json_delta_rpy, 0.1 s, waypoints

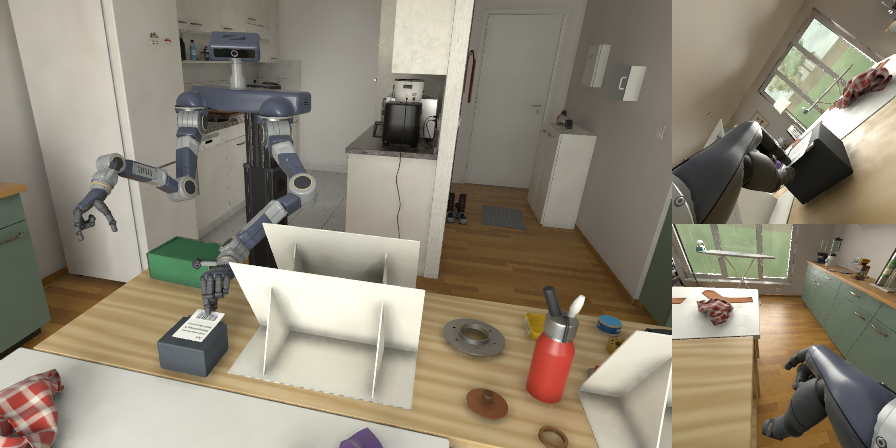R 654 -42 171, 11 49 -87, 97 -22 0, 55, tips 15 -1 124, 15 95 125, 6 44 74, -10 40 66, -21 39 60. L 698 451 83, 60 43 -67, -67 -19 -72, 0, tips 15 -37 125, 16 -55 126, 6 -43 74, -10 -40 66, -22 -39 60. Base. Camera 1362 1159 687, -82 -44 -36, -48 88 3

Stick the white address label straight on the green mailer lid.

{"right": {"position": {"x": 0.8, "y": -0.3, "z": -0.6}, "rotation": {"roll": 0.3, "pitch": -0.1, "yaw": 0.0}, "thumb": {"thumb_x": -0.4, "thumb_y": -1.0, "thumb_z": 0.0}, "index": {"index_x": -0.4, "index_y": -0.4, "index_z": 0.0}, "middle": {"middle_x": 0.0, "middle_y": 0.0, "middle_z": -0.4}, "ring": {"ring_x": 0.0, "ring_y": 0.1, "ring_z": -0.9}, "little": {"little_x": 0.2, "little_y": -0.1, "little_z": 0.0}}, "left": {"position": {"x": 0.5, "y": -0.4, "z": -0.3}, "rotation": {"roll": -0.3, "pitch": 0.1, "yaw": -0.4}, "thumb": {"thumb_x": 1.0, "thumb_y": -6.0, "thumb_z": -3.0}, "index": {"index_x": 1.0, "index_y": 6.6, "index_z": -3.0}, "middle": {"middle_x": 0.0, "middle_y": 0.0, "middle_z": -3.0}, "ring": {"ring_x": 0.0, "ring_y": 0.0, "ring_z": -3.0}, "little": {"little_x": 1.0, "little_y": 0.0, "little_z": -3.0}}, "base": {"forward": 0.1, "left": -0.1, "turn_left": 0.0}}
